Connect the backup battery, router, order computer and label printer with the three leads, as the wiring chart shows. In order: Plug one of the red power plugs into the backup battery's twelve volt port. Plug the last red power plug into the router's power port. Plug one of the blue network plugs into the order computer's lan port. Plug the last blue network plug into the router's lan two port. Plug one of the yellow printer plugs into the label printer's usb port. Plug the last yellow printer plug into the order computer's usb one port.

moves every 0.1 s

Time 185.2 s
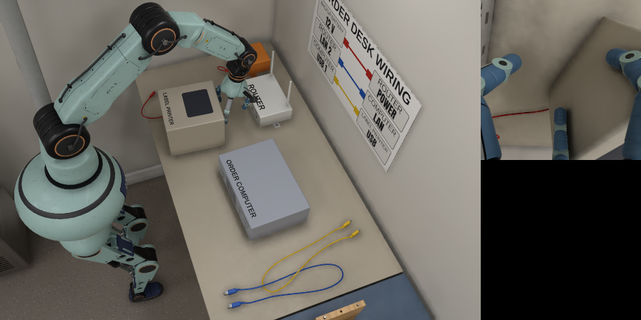C556 R491804511483598495405482473096t500444647i554529647m456524647e445688475

R511475503501502492500t500507500i489495500m511495493
R512453504500501487500t500506500i490495500m513494488
R504441504497500481500t500505500i490494498m510494491
R495442504493498475500t500510495i490494494m509494494
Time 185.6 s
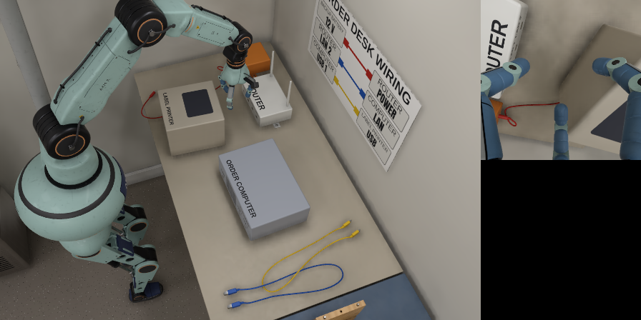C556 R496787512501600495403500474068t500453647i540523646m473516635e436676472

R484451506491496471500t500512490i490494490m504498498
R474464509493493470500t500511488i489494488m504498499
R465475512498489472500t500511491i490495492
R457483514502486476500t500508495i491495496
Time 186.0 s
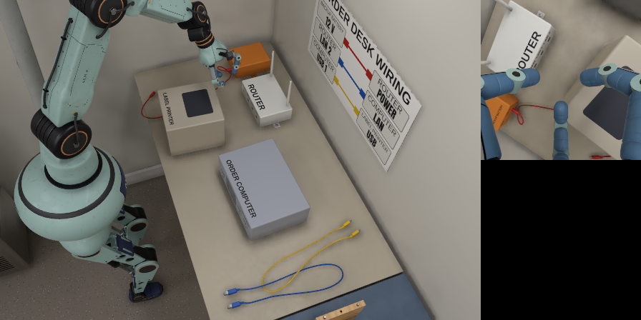C556 R489771515539591489412534466045t500466636i528516635m478513633e415661469

R450490516507483482500t500506498i497498499
R444494519511480487500t500505499i497498499
R441496519512479493500t500498502i494496497m506497497
R441498519512480498500t500502500i499499500m501500500
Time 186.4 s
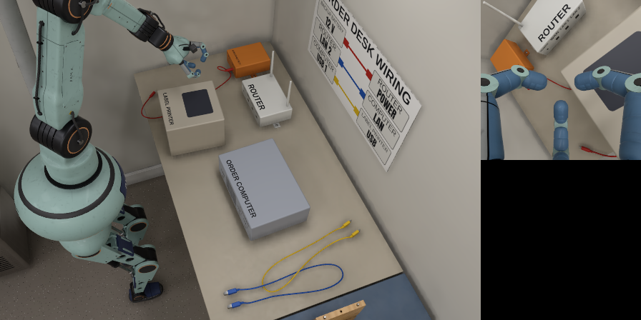C556 R463766525561578517438560450033t500474633i521512632m480512632e401653461

R441500519512480502500m499500501
R442501519511481504500i502501501
R443502519509482506500
R443503520507482508500
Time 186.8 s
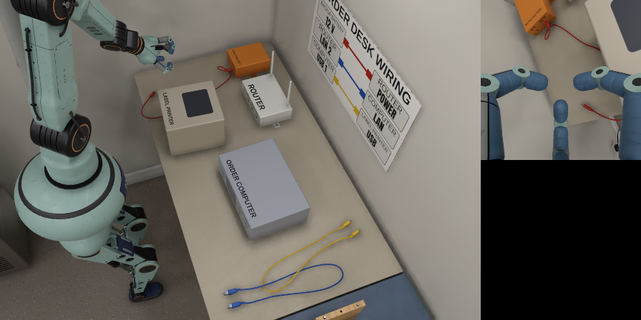C556 R436766533549575545450566444032t500476633i521512632m479512633e394650454

R443507520505482509500
R447515519502483510500
R460532515496488509500
R476547511491493508500
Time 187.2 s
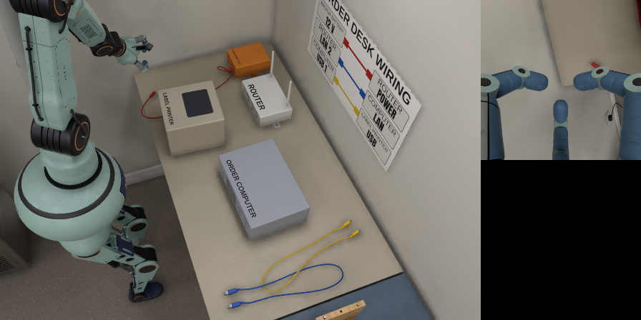C556 R413774541527579555456561434033t500476633i521512632m479512633e393651460

R489558508488496506500
R497561504488499504500
R500562501488500503500
R500560500489500503500
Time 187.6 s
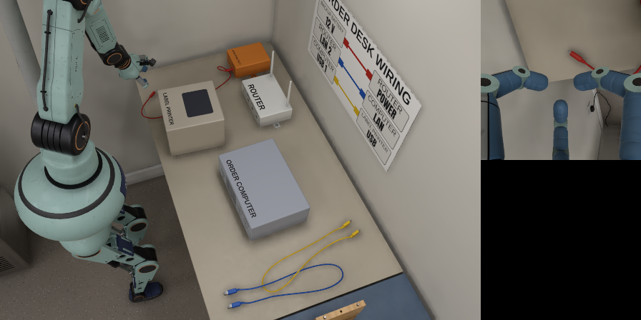C556 R410801542520590540455544423032t500476633i521512632m479512633e397664485

R500550501492500502500
R500535501495500501500
R500518500497500501500
R500505499
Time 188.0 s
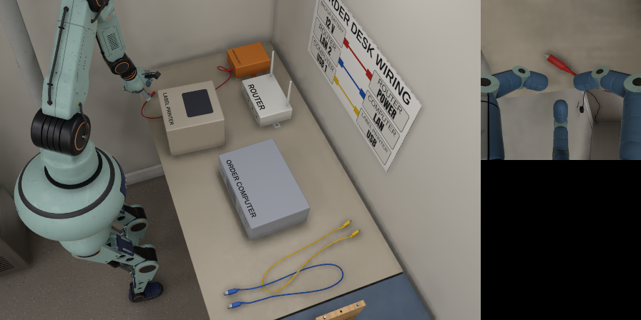C556 R410817542518593531454536419032t500476633i521512632m479512633e400675498

hold
hold
hold
hold
Rt500511504
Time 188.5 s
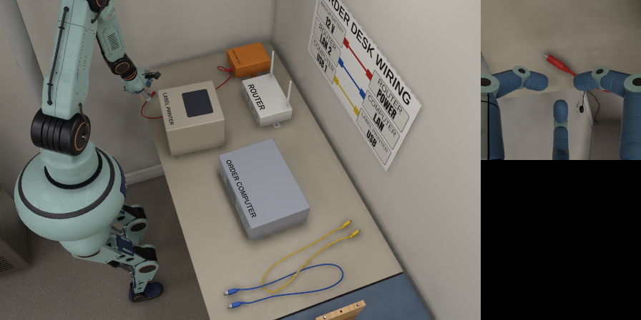C556 R410817542518593531454536419032t500476633i521512632m479512633e400675498

hold
Rt500518495
Rt500520489
Rt500520488
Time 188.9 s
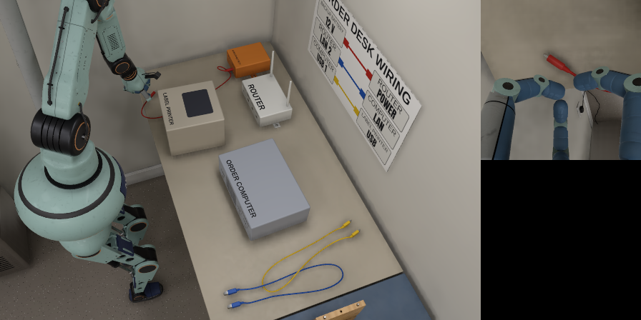C556 R410817542518593531454536419017t500500628i521512632m479512633e400675498

Rt500518486
Rt500516485
Rt500515483
Rt500513485
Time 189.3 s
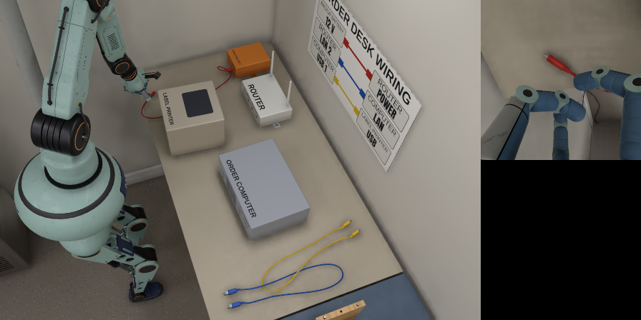C556 R410817542518593531454536419030t500521608i521512632m479512633e400675498

Rt500509489
Rt500505494
hold
R502502501t500501500
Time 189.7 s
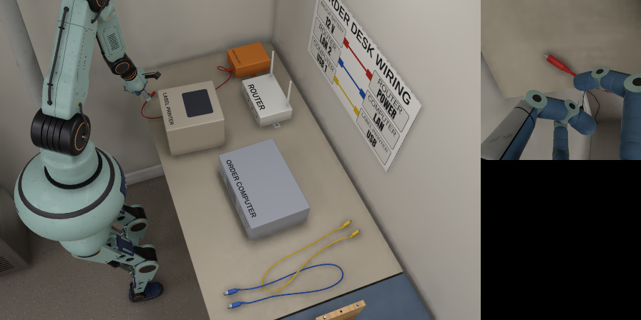C556 R410817542518593531454536419035t500528600i521512632m479512633e400675498

R508509506499498500500
R513518511498496501500t500500501
R510521509499497501500t500500502
R504519504
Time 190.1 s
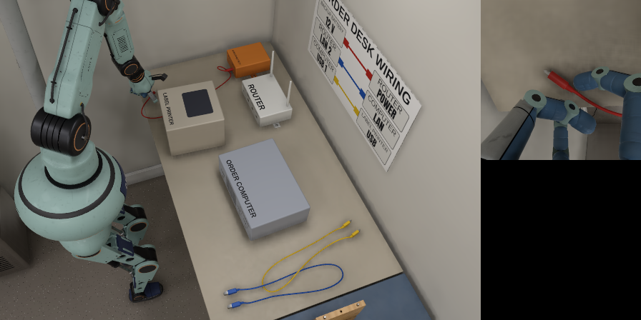C556 R414825545516594530457534417035t500528602i521512632m479512633e404681502

R500511501
R499503500
hold
R500500500500499500500
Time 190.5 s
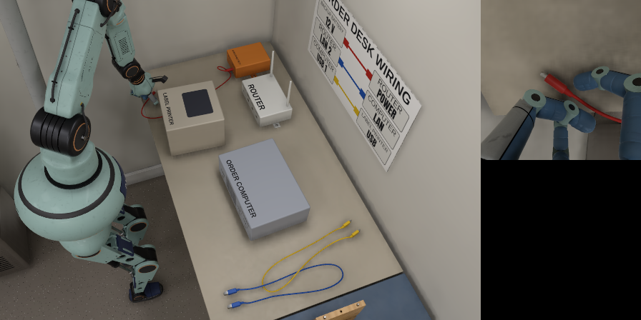C556 R414826545516594530457534417035t500528603i521512632m479512633e405683504

hold
hold
Ri493496502m507496502
hold
Ri493496502m508496501
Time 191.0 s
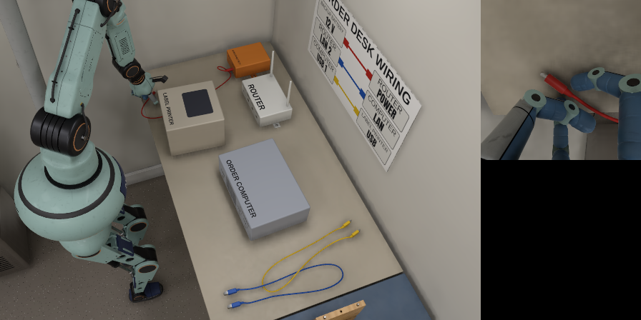C556 R414827545515594530457534416028t500528603i517509634m483509635e405683504

Ri491495499m509495498
Ri491495498m510495497
Ri490495496m510494496
Rt500500499i490495496m510495496
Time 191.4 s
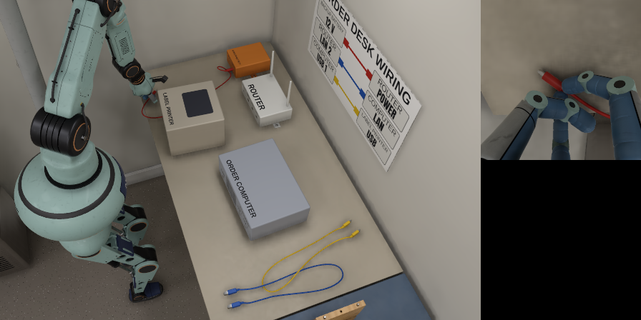C556 R414827545515594530457534416016t500528603i510504634m491504634e405683504

Rt500500498i489496494m511495494
Rm511497494
hold
Ri489499494
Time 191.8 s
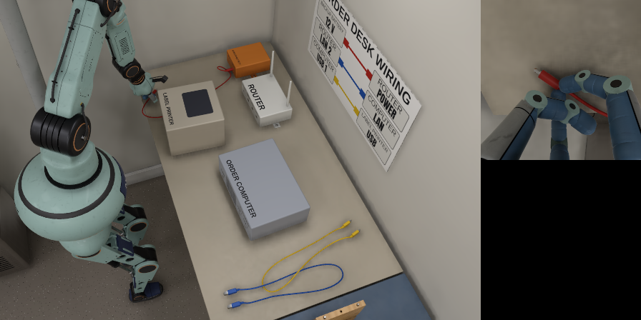C556 R414827545515594530457534416015t500528601i509501635m492501635e405683504

Rt500500501
R500498500
R500491500
R500482500
R500475499
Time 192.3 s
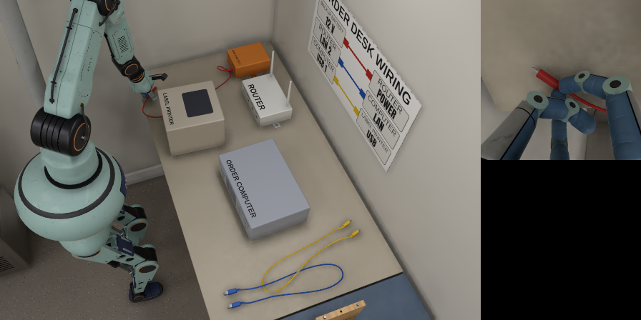C556 R414822546516594531457534416013t500528602i508501634m492501634e404680501

R500474499
R500483500
hold
hold
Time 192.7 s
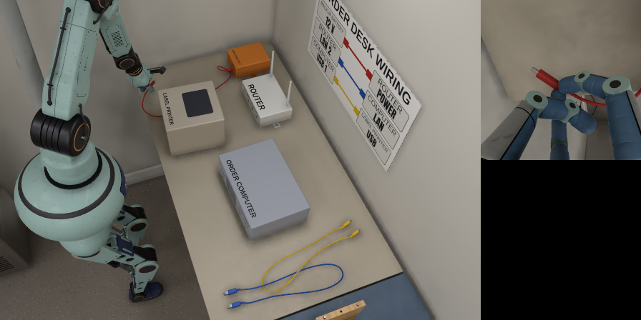C556 R414815545515594531457534416014t500528602i508501634m492501634e403674496

hold
R500487500502500499500
R500471500505500499500
R500454499507500498500
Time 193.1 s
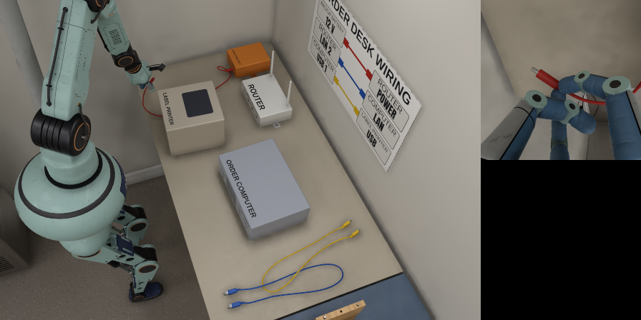C556 R414809546516593534458537418014t500528602i508501634m492501634e402670492

R504445499509501497500
R519453499507506494500
R537467501503511492500
R551483503499515493500
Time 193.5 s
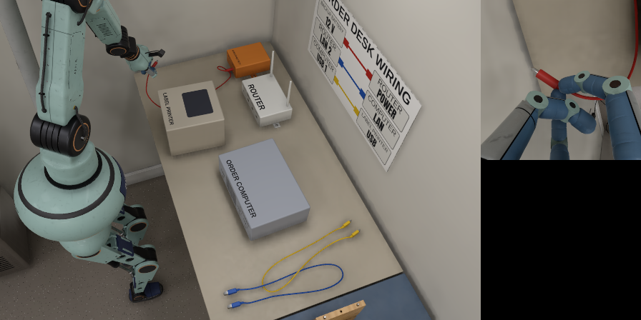C556 R422789546527587541455549425014t500528602i508501634m492501634e399659477

R559493503496518494500
R563499502495519496500
R563500502495519499500
R563500502495519502500
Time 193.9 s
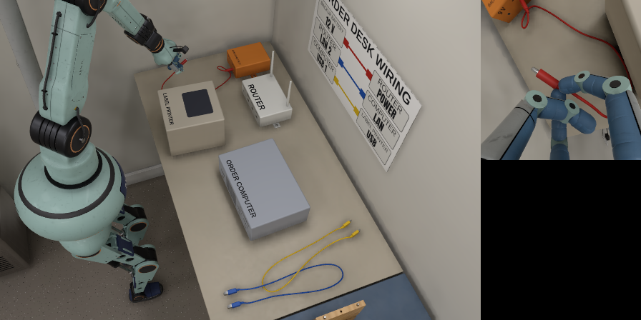C556 R449787546540588526438547437014t500528602i508501634m492501634e407663480

R564501502496519505500
R564503502498517508500
R562506502501516511500
R552518502502513513500
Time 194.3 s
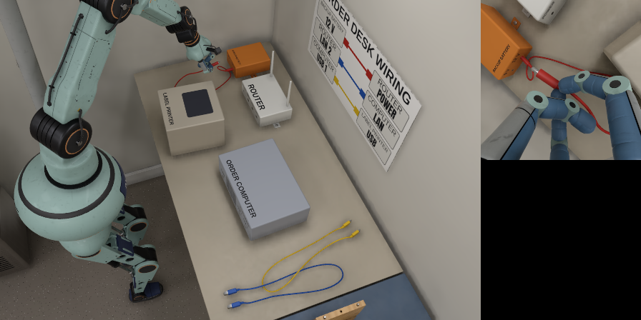C556 R477789547534593513418536455013t500528602i508501634m492501634e420672484

R538533501502508513500
R521547501499504510500
R507553501497502506500
R500542501497501503500
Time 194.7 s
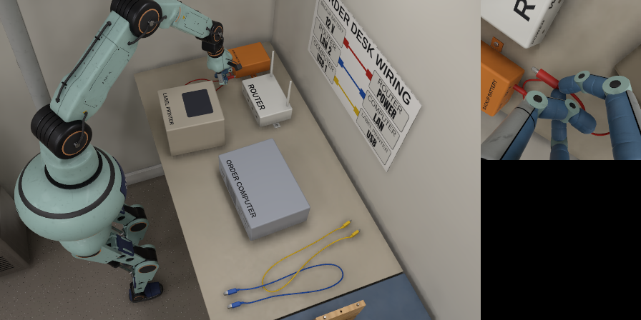C556 R487807547520598509410522461014t500528602i508501634m492501634e433688490

R499526500
R500511499500500500500
hold
hold
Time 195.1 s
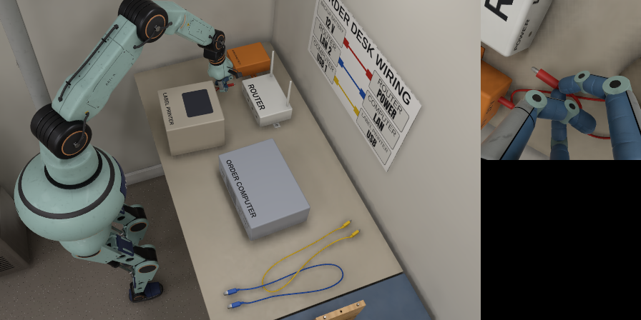C556 R487814547518598508410520462014t500528602i508501634m492501634e435693493

hold
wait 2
R499499500
hold
hold
